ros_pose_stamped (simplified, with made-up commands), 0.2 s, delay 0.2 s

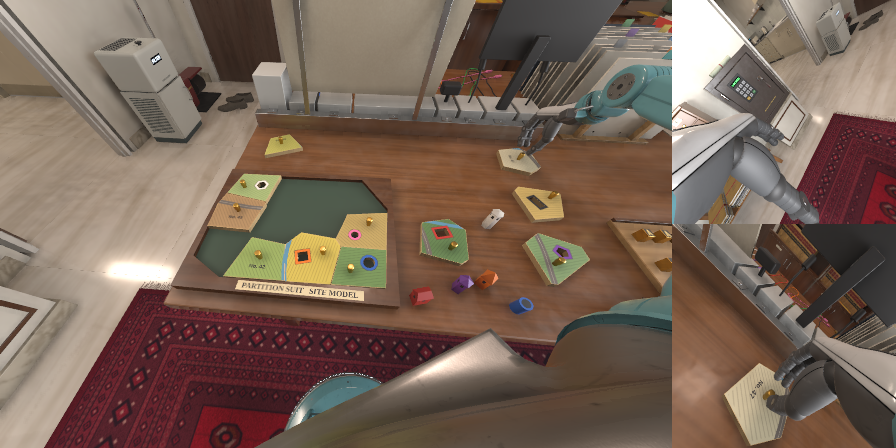R 504 -719 56, 0 0 -100, 91 -42 0, 22, tips 15 28 124, 24 65 126, 6 65 126. L 95 539 309, 0 0 -100, -78 -63 0, 96, tips 15 12 123, 21 -106 124, 4 -106 125. Base. Head -22 54. Camera 207 -27 435, 54 -22 -81, -37 -93 0
right_pose: {position: {x: 0.5036, y: -0.7186, z: 0.0561}, orientation: {x: -0.843, y: -0.538, z: -0.001, w: 0.001}}
right_gripper: {position: 0.0222}
right_thumb: {thumb_x: 0.0153, thumb_y: 0.0283, thumb_z: 0.1245}
right_index: {index_x: 0.0235, index_y: 0.0654, index_z: 0.1255}
right_middle: {middle_x: 0.0065, middle_y: 0.0654, middle_z: 0.1256}
left_pose: {position: {x: 0.0947, y: 0.5391, z: 0.3093}, orientation: {x: -0.902, y: 0.432, z: 0.000, w: 0.001}}
left_gripper: {position: 0.0960}
left_thumb: {thumb_x: 0.0152, thumb_y: 0.0120, thumb_z: 0.1231}
left_index: {index_x: 0.0212, index_y: -0.1057, index_z: 0.1242}
left_middle: {middle_x: 0.0041, middle_y: -0.1062, middle_z: 0.1253}
base: {forward: 0.0000, left: 0.0000, turn_left: 0.000}
head: {pan: -0.383, tilt: 0.951}

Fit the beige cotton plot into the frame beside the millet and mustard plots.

right_pose: {position: {x: 0.5023, y: -0.7193, z: 0.0310}, orientation: {x: -0.842, y: -0.540, z: -0.001, w: 0.002}}
right_gripper: {position: 0.0227}
right_thumb: {thumb_x: 0.0154, thumb_y: 0.0279, thumb_z: 0.1245}
right_index: {index_x: 0.0236, index_y: 0.0658, index_z: 0.1259}
right_middle: {middle_x: 0.0065, middle_y: 0.0656, middle_z: 0.1256}
